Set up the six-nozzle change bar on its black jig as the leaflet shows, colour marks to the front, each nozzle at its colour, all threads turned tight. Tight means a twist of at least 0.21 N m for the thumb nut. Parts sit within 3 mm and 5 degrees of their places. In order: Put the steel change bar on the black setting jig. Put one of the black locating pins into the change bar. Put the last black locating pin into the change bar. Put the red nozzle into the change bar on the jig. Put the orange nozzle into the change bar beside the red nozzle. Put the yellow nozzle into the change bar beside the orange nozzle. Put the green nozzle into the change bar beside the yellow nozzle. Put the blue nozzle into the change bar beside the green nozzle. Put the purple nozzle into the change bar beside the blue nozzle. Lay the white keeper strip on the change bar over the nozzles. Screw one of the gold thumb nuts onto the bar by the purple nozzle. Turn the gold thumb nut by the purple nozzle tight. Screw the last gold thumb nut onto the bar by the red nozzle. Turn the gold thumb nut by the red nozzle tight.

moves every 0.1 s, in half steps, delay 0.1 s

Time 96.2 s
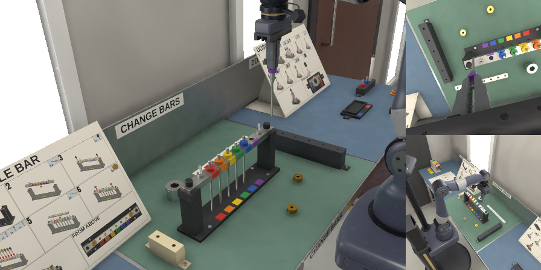C528 R537591507501600500438501422007e598530449

R452542479
R481544492
R498532499
R500518500
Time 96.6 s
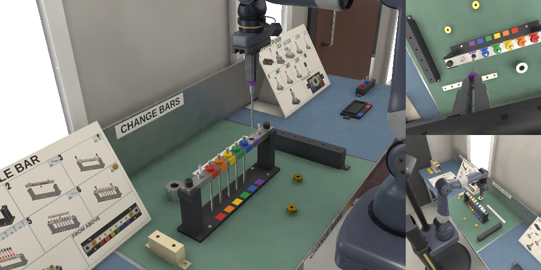C528 R526599502500600500438500422007e593531451

R500508500
hold
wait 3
R504498501
hold
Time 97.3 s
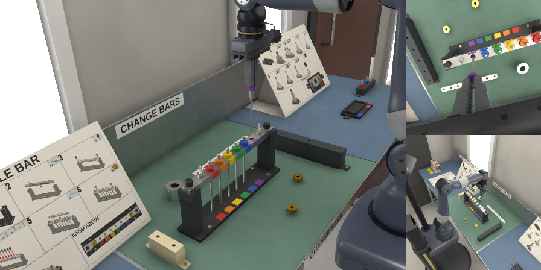C528 R525601502500600500438500422007e592531452

hold
hold
R502512499
R502526499
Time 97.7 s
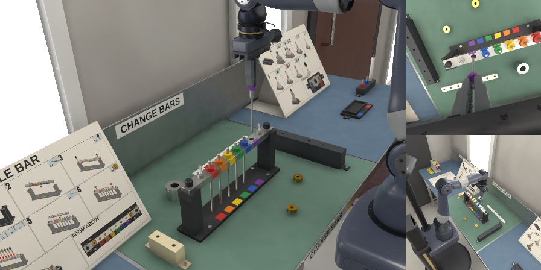C528 R526601502500600500438500422007e592531452

R502536501
R502544501
R500556500
R500566500
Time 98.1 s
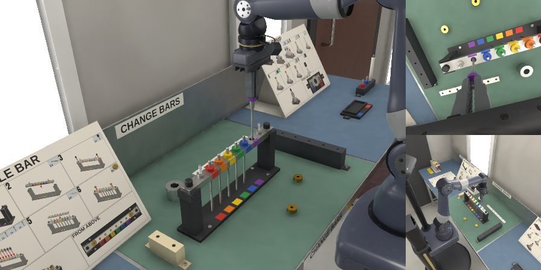C528 R526612502500600500438500422007e591532453

R502572501
R502576501
R502576501
R502572501
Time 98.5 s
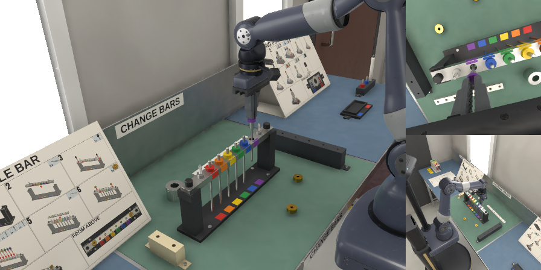C528 R526627502500600500438500422007e588533455

R502556501
R500538500
R500520500
R502510499
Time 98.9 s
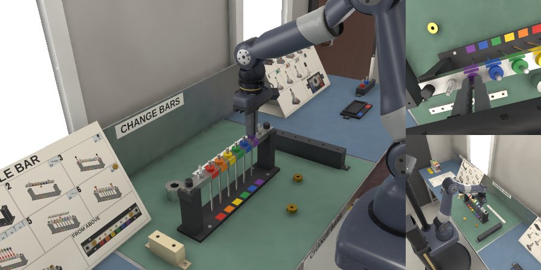C528 R526639502500600500438500422007e583535459

hold
hold
hold
R502500501500500500517
hold
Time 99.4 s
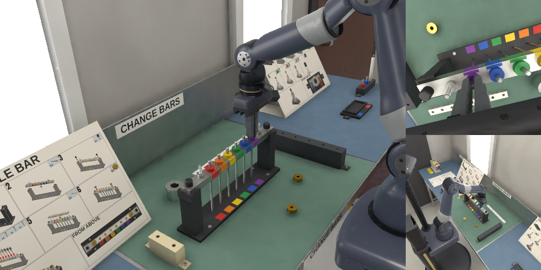C528 R526639502500600500438500422007e583535459

hold
hold
hold
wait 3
R501484498
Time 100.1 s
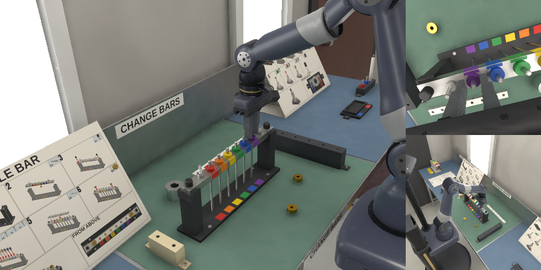C528 R526639502500600500438500422024e583535459

R500466500
R497454511500496500500
R490452526500486500503
R477476549500466500500
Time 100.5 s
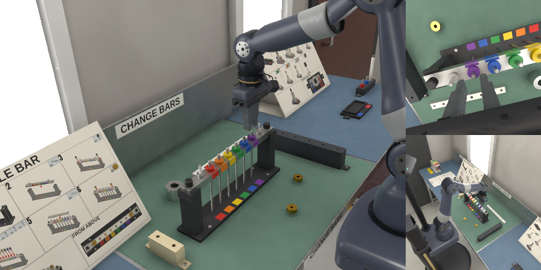C528 R524631505500600500442500419026e584535458

R464506573500446500506
R457536587500428500500
R457552589500418500506
R460562584502414501500
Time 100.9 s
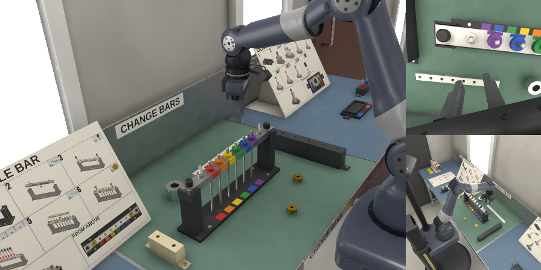C528 R517635520500600499481499402036e576540467

R463572576502412501505
R468582566502414501500
R473592557502416501500
R482596540502424501500
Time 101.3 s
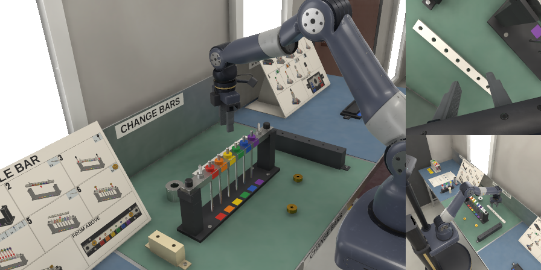C528 R508654538500600499552499414043e562557485

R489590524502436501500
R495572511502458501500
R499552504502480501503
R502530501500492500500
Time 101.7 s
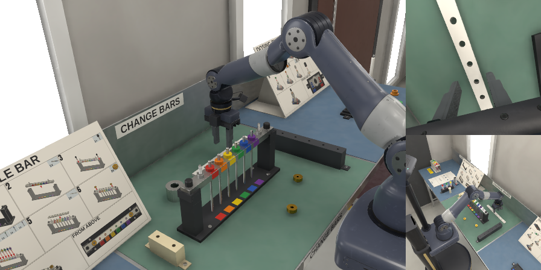C528 R506670541500600500576500435043e557565490

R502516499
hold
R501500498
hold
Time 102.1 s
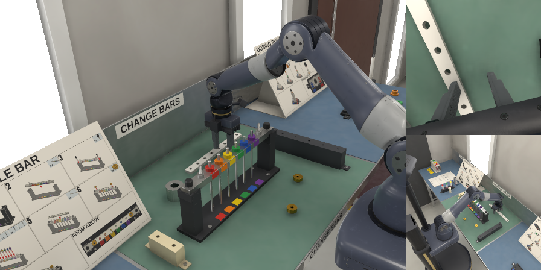C528 R506673541500600500578499437046e556568491

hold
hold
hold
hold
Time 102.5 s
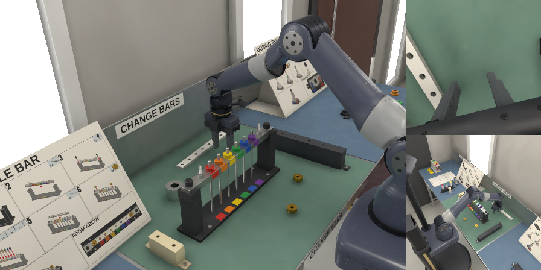C528 R506673541500600500578499437046e556568491

R496486507
R485476516502498501500
R464486537502494501500
R446502555500492500500
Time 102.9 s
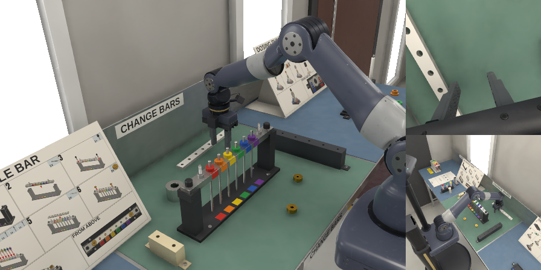C528 R502670545500600501579500439046e555571493

R446512555500492500500
R461512540499494502500
R476508524
R488504513
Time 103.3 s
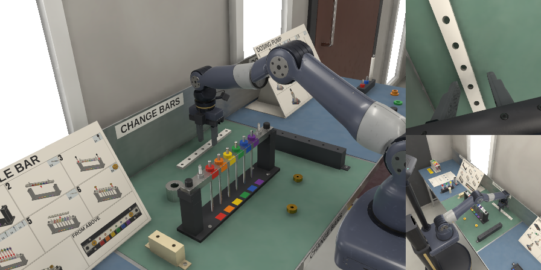C528 R492673555500600500582500442046e549586498

hold
hold
hold
hold
R502498501500500500496
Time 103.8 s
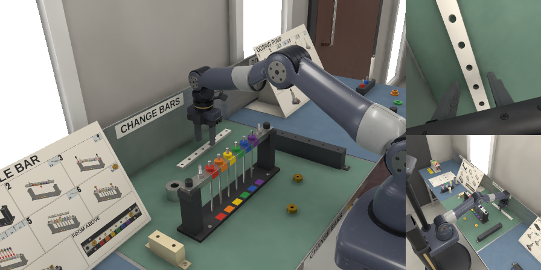C528 R492673556500600500581500442046e549588499

R502502501
R502506501500498500494
R500508500
R500510500
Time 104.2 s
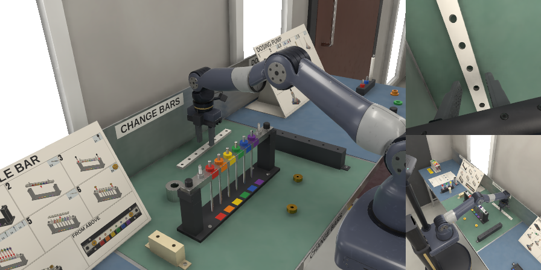C528 R492674556500600500582500443039e549588499

R502510499
R502510499
R500508500
R500508500
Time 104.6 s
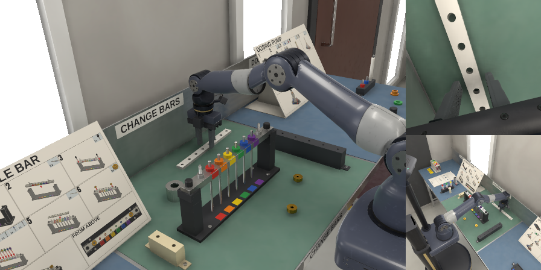C528 R492677556500600500582500443039e548590499

R502508501
R502508499
hold
hold
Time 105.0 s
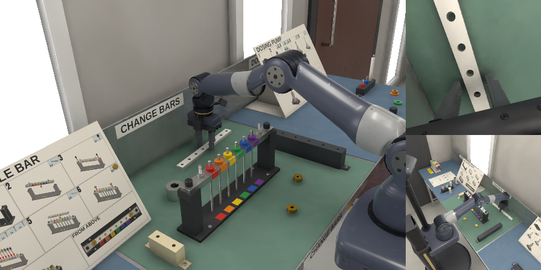C528 R491679556500600500582500443039e548591500

R502500499500500500460
hold
hold
hold
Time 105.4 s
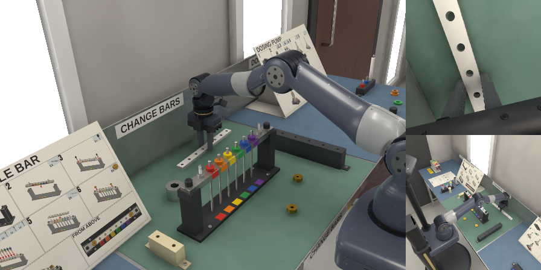C528 R491679556500600500582500443025e548591500

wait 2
R500490500
R500482500
R502476499
R502476499
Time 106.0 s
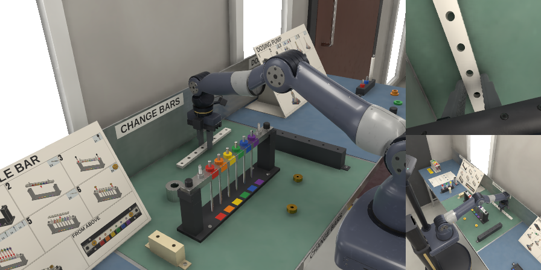C528 R491677556500600500582500443025e548590499

R502480501
R502488501
hold
hold
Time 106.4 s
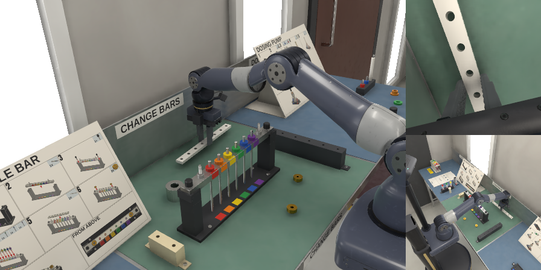C528 R491674556500600500582500443025e549589499

hold
hold
R501498498
R501498496
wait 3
R504488487
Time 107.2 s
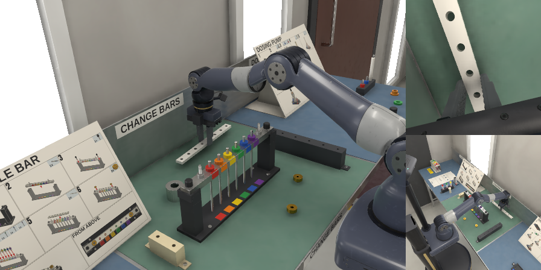C528 R491674556500600500582500443025e549588499

R509476469
R515456442
R522442419
R524432405
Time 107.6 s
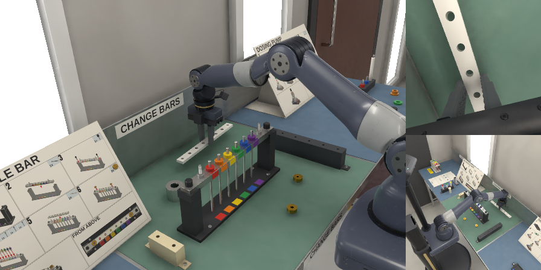C528 R493667547500600500582500443025e552573491

R526428399500502500500
R526428399
R526426397
R526428399498502499500
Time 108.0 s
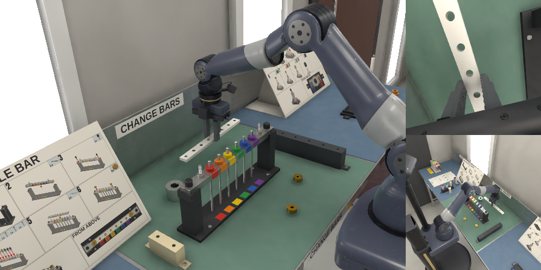C528 R498654528499600501581501442025e558557480

R526428399
R526428397
R526430399
R524436405
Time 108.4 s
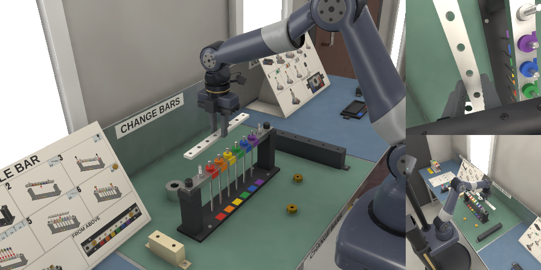C528 R504639505499600501581501441025e569543464

R523450415498502499500
R516478440
R509500463
R505510483
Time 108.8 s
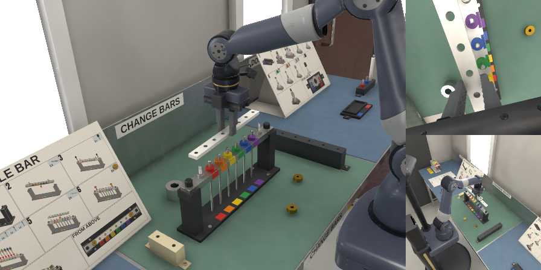C528 R508629486500600500580500440025e578535453

R501508496
hold
hold
hold
